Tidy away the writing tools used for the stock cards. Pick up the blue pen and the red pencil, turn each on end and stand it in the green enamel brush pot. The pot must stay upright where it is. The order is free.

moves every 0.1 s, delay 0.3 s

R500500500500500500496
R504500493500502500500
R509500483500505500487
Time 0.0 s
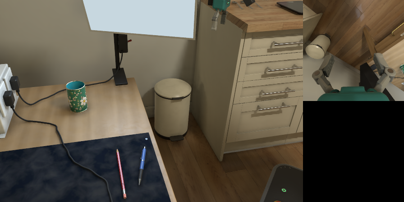C532 R559577492500600500446500416070e582529483

R509500468500508500500
R502500455500510500487
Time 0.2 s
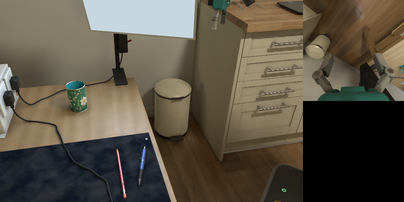C532 R560577491500600500445500417067e583529482

R495500448500512500500
R491500446500513500487
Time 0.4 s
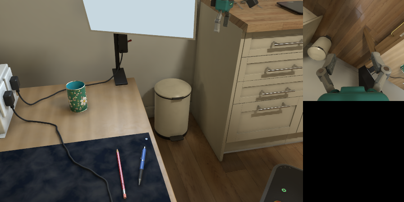C532 R562577484500600500440500420057e585529476

R484500448499513500500
R475500451499512500486
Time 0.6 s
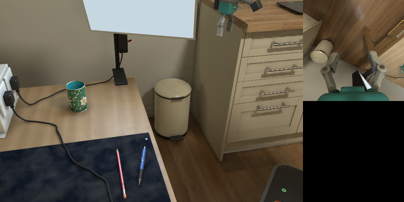C532 R561577473500600501433500425050e585529467

R468500456499512500500
R465500458499513500500
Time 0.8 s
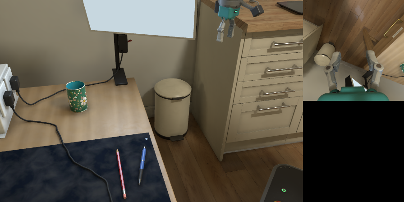C532 R558577462500600501427500432041e582529458

R463500458500513500500
R463500459500513500500
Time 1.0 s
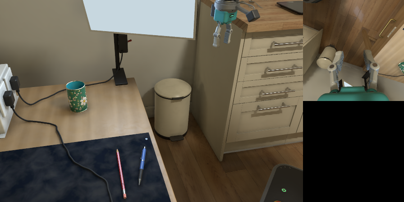C532 R551577452500600500421500439033e576529450

R463500459499513501500
R463500459499512501500
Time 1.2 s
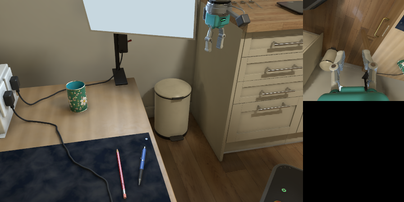C532 R544577443500600501415501447033e568529443

R465500458499512500500
R465500457500513500500
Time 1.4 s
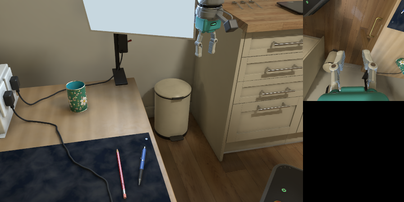C532 R536577434500600500410500456033e560529436

R467500458500513500500
R468500457499512500500
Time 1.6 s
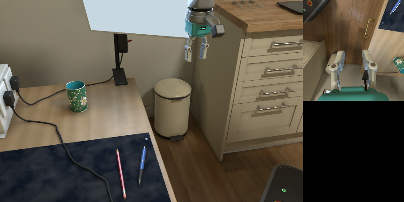C532 R528577425500600500407500464033e552529428

R469500456499512501500
R470500454500512501500
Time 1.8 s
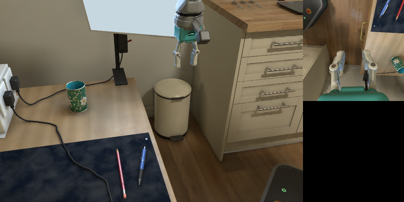C532 R521577416500600501404501473033e545529420

R471500454500512500500
R472500454499513500500
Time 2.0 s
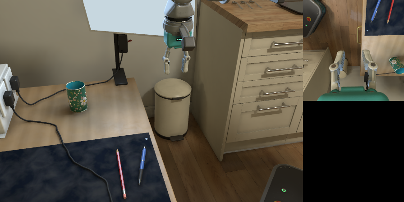C532 R514577406500600500402500482033e538529412

R476500457499512500500
R480500462500510500500
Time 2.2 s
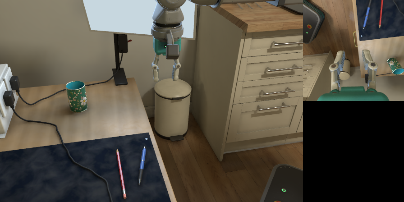C532 R507577396500600501400500491033e531529403

R485500471500507500500
R490500480500505500500
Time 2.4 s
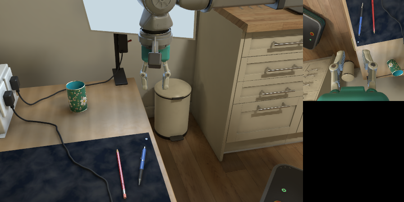C532 R502577387500600500400500501033e525529395

R495500488499503501500
hold
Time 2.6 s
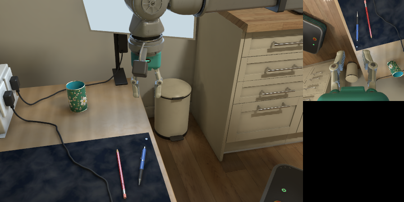C532 R498577380500600501400500507033e521529388

R500500500500500500500
hold
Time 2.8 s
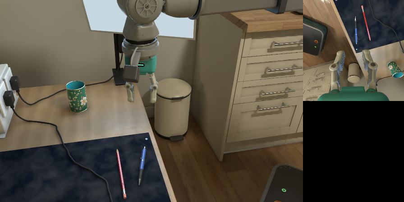C532 R497577377500600500400500509033e520529386

hold
R500501500
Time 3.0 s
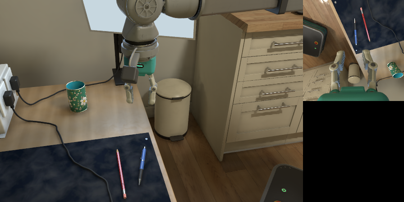C532 R497577377500600500400500509033e520529386

R500505501e500505501
R500511500e500511501
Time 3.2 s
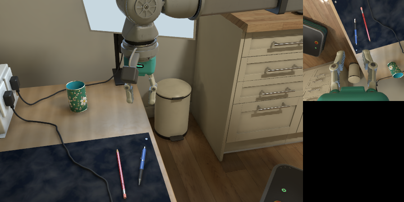C532 R497577377500600500400500509033e520529386

R500517500e500517500
R500521500e500520500
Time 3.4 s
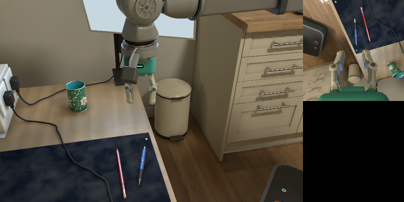C532 R497578377500600500400500509033e520529386

R500525500e500522500
R500529500e500522500
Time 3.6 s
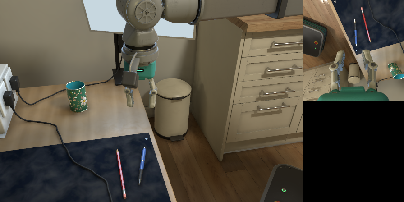C532 R497582377500600500400500509033e520533386

R500528500e500522500
R500529500e500522500
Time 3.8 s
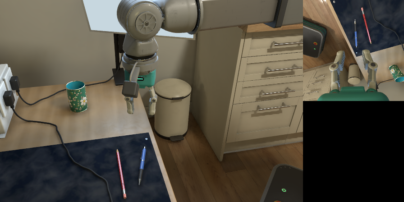C532 R497587377500600500400500509033e520538386

R500528500e500522500
R500529500e500522500
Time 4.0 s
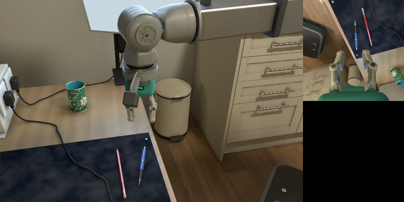C532 R497592377500600500400500509033e520543386

R500529500e500522500
R500528500e500522501
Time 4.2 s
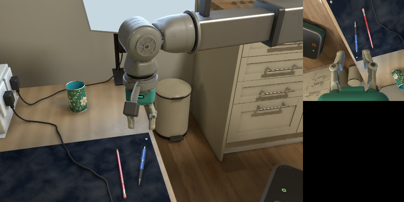C532 R497597377500600500400500509033e520548386

R500528500e500522501
R500529500e500522501
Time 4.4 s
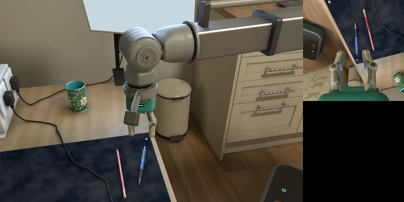C532 R497602377500600500400500509033e520553386

R500528500e500522500
R500528500e500522500
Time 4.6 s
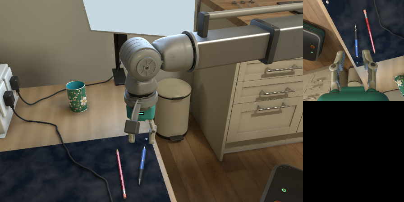C532 R497607377500600500400500509033e520558386

R500529500e500522500
R500528500e500522500
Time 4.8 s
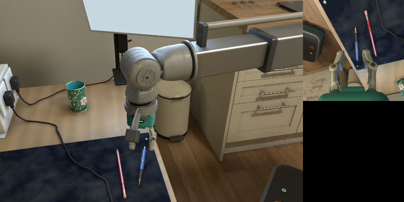C532 R497612377500600500400500509033e520563386

R500528500e500522501
R500527500e500522501
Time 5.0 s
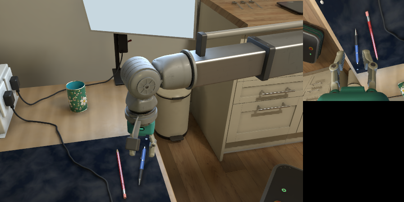C532 R497617377500600500400500509033e520568386

R500524500e500522501
R500518500e500519500
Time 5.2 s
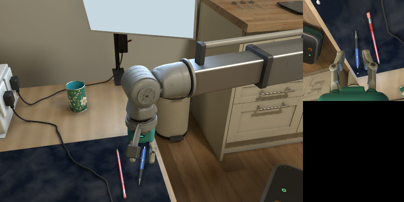C532 R497622377500600500400500509033e519573386

R500510500e500510500
hold
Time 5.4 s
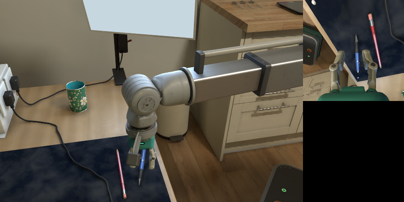C532 R497627377500600500400500509033e519578386

hold
R497499505500499500500
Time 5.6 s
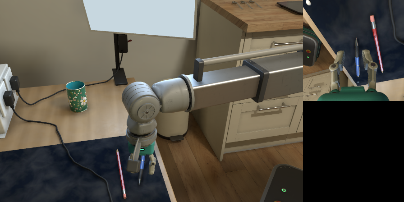C532 R497629377500600500400500509033e519581386

R495500510
R496500508500499500500
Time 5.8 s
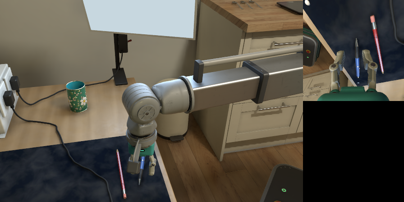C532 R497629377500600500400500509033e519581386

hold
hold
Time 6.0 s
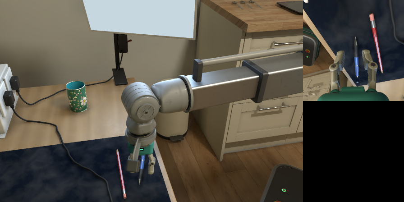C532 R495629379500600500400500508033e518580387

hold
R500505500e500505500
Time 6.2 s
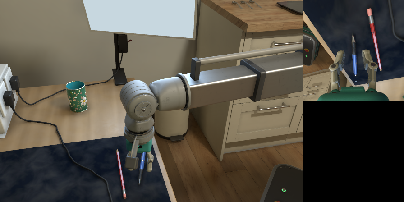C532 R495629380500600500400500508033e518580388

R500513500e500513500
R500519500e500519500
R500517500e500518500
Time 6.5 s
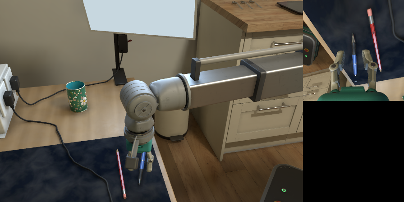C532 R495629380500600500400500508033e518581388

R500511500e500511500
hold
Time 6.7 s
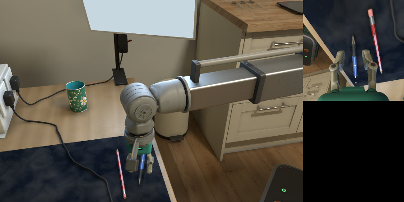C532 R495633380500600500400500508033e518585388

hold
hold
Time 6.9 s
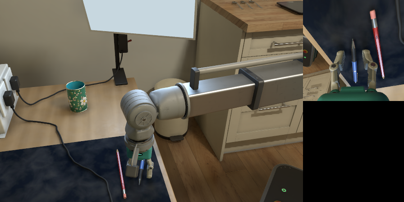C532 R495636380500600500400500508033e518588388

R500499500500500500467
hold
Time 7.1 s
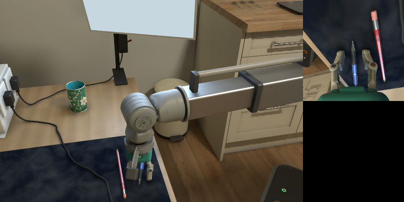C532 R495637380500600500400500508033e518588388

R500500500
hold
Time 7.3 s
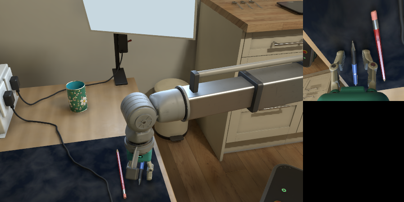C532 R495637380500600500400500508033e518588388

hold
hold
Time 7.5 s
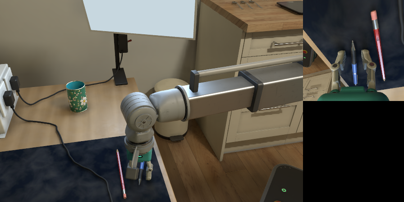C532 R495637380500600500400500508023e518588388

hold
hold
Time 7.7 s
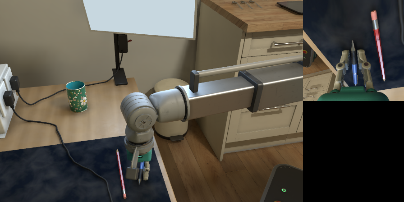C532 R495637380500600500400500508009e518588388

hold
hold
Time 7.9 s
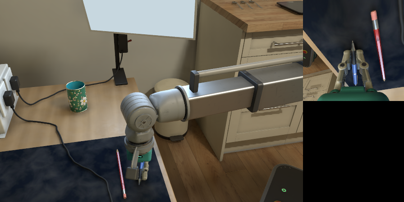C532 R495637380500600500400500508008e518588388

R500497500
R500491500e500491500
R500483500e500484500
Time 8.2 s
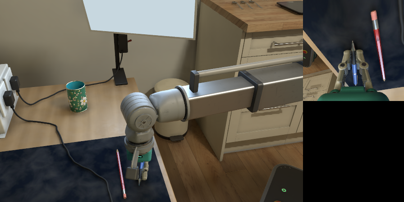C532 R495637380500600500400500508008e518588388

R500476500e500479500
R500473500e500477500
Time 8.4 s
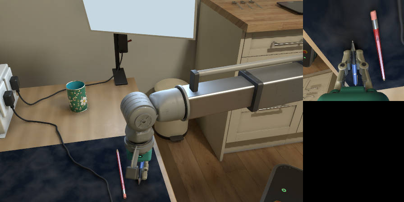C532 R495635380500600500400500508008e518586388

R500473500e500478500
R500477500e500478500
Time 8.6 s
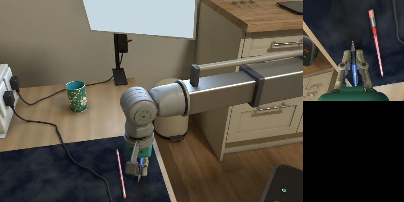C532 R495631380500600500400500508008e518582388

R500485500e500485500
hold
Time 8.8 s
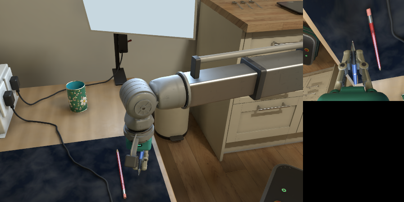C532 R495626380500600500400500508008e518577388

hold
hold
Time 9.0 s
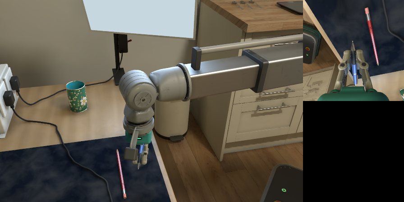C532 R495622380500600500400500508008e518573388

hold
R497500504501496500500
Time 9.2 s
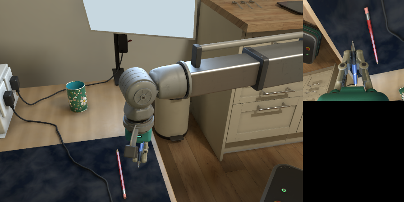C532 R495622380500600500400500508008e518573388

R493500509503491501500
R490499514506487501500
R488499517508484500500
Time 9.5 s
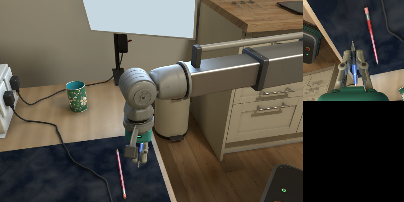C532 R495622380500600500400500507008e518573388

R487499519508483500500
R486498519508483499500
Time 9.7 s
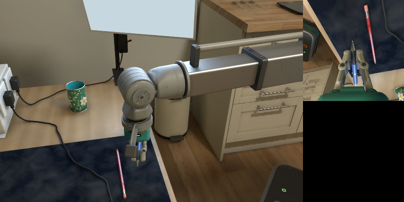C532 R493622382499600503400499499008e516573389

R487498519508483499500
R487497519509483498500
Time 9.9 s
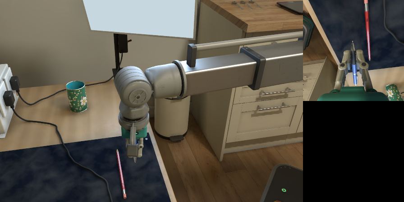C532 R490622386498600509401500486008e514573390

R487497519509483498500
R487497518508483497500
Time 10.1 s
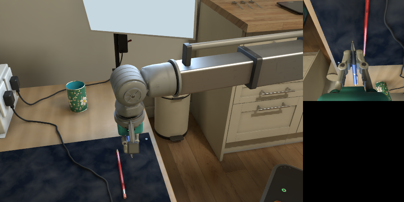C532 R487621390498599515404502474008e511573391

R487496518508484496500
R487496518509484496500
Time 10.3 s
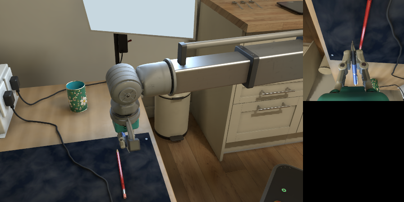C532 R485621395497598521408505462008e509573392

R488495518509483496500
R488495519509483495500
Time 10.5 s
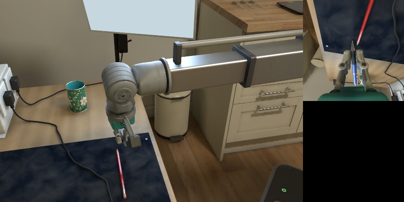C532 R482620399496597526414510451008e506573393

R488495518509484494500
R488495518509485494500
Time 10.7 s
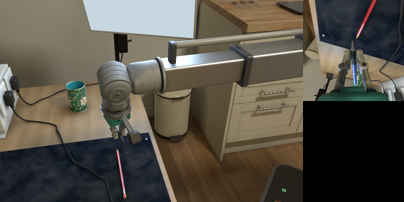C532 R479619403496595532421516441008e504573394

R489494518509485493500
R488494518509485493500
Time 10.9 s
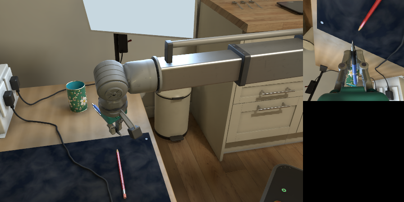C532 R476618407495593537429523433008e502573396

R488493517509485492500
R489493517509485492500
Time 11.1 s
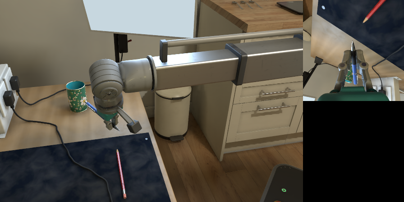C532 R474617411495590543439531427008e499573397

R489493517509486491500
R489492517509486491500
